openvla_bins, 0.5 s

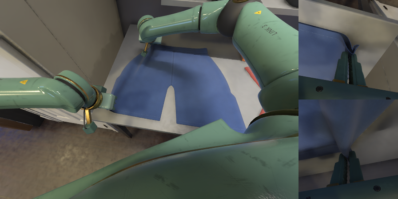R 17 -335 636, 10 -25 96, -99 -14 7, 6. L -162 17 439, 5 16 99, -99 -14 8, 5. Base. Head -21 63. Camera 449, 0 -45 -89

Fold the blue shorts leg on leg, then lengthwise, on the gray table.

138 127 112 128 128 128 15 145 116 99 119 126 129 0 128 128 128 128 128
